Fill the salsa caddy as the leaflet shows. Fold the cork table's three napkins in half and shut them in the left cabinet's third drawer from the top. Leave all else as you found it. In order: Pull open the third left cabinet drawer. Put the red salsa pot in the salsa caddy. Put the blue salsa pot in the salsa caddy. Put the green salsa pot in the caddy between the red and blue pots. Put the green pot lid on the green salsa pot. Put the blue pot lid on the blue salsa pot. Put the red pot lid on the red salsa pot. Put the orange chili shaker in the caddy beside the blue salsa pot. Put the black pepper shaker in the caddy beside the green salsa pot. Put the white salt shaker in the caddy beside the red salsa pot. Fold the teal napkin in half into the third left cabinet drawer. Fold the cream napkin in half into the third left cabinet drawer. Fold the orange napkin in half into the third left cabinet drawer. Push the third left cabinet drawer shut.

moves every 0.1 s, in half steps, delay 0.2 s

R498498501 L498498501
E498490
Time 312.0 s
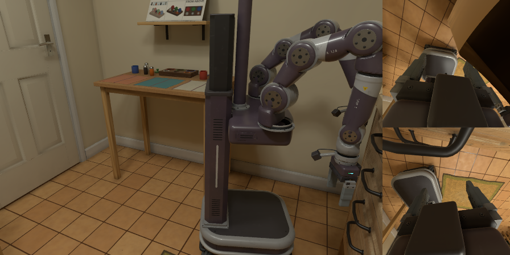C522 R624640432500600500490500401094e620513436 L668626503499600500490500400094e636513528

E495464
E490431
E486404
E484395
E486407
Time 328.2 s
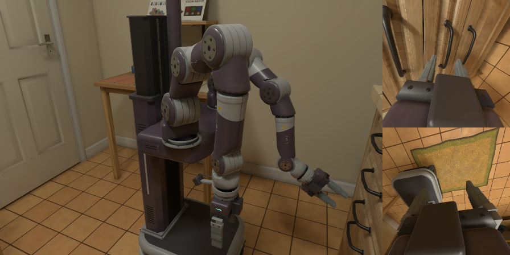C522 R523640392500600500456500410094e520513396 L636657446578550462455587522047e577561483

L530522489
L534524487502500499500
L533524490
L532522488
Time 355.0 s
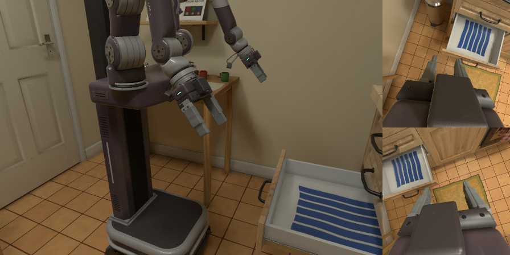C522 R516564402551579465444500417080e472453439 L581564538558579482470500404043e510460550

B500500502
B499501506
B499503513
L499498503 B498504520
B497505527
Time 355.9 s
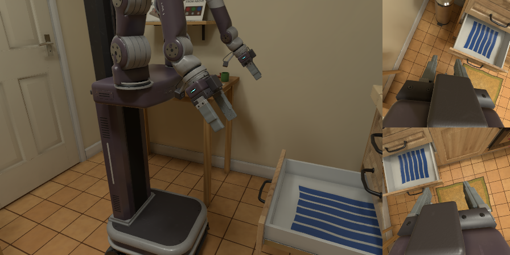C522 R526564411554579470452500412080e477453443 L578564553560579487480500402043e507460557

B493511558
B493512563
B493513568
B492513571
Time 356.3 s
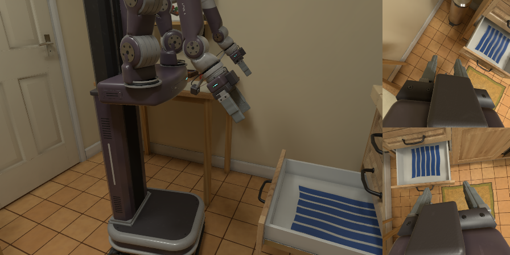C522 R541564429558579479466500406080e487453452 L570564577561579497496500400043e499460569

B491514576
B491515579
B491515581
B490515584
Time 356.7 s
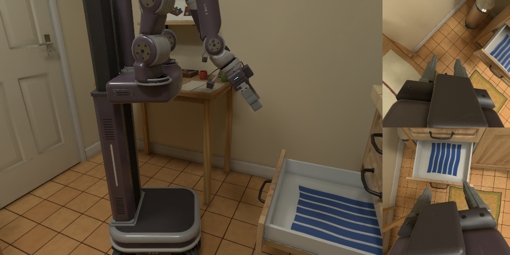C522 R557564456561579492487500401080e499453467 L553564607560579510517500401043e486460583

B490516586
B490517587
B490516586
B490516587
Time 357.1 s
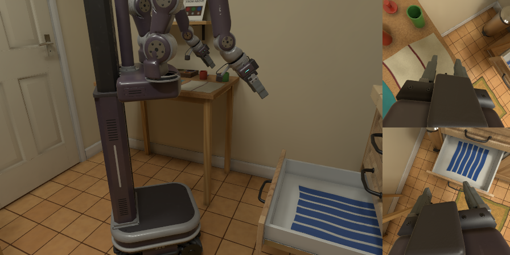C522 R567564490561579507512500401080e508453486 L526564636556579525541500409043e467460596

B490516586
B490516585
B490515583
B490515581
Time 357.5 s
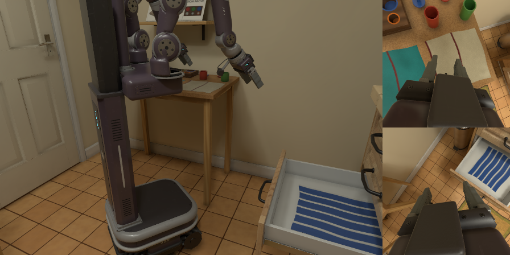C522 R568564527557579522537500407080e512453508 L492564657548579538563500422043e445460604

B491515577
B492514574
B492513570
B492512566
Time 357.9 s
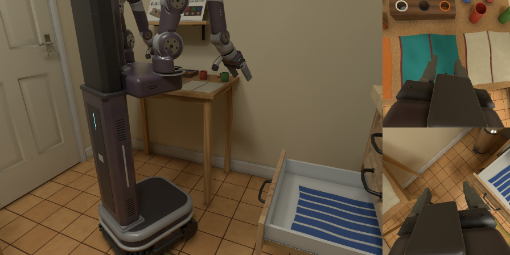C522 R561564560550579535558500418080e511453529 L456564669538579548579500439043e423460606

B493511561
B494510556
B495510550
B495509544
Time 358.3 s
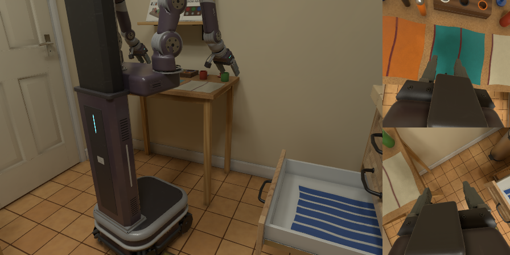C522 R550564585543579544572500431080e506453546 L426564672528579554589500455043e405460604

B496507538
B497506531
B498505524
B498503517
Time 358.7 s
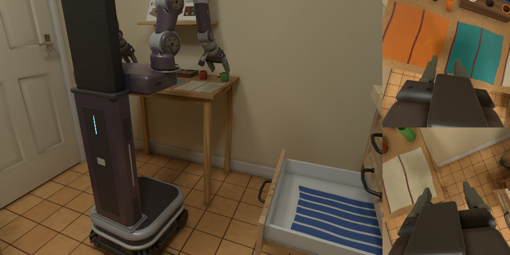C522 R540564600537579549580499440080e501453556 L406564671521579558594499466043e393460601

B499501510
B501502504
B507507500
B516517499
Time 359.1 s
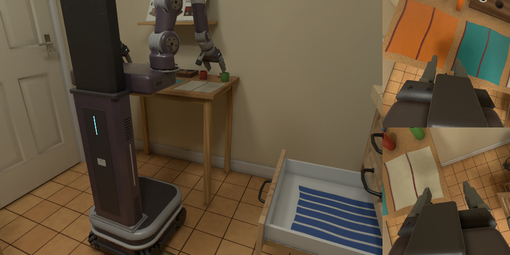C522 R536564605535579551583500444080e499453560 L399564670518579558596500471043e388460599

B527527500
B535535500
B541541500
B543544500
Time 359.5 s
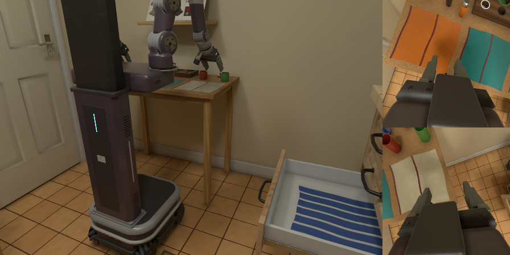C522 R532564615535579551583500444080e496453569 L396564680518579559596500471043e385460607

B542543500
B539539500
B532532500
B524524500
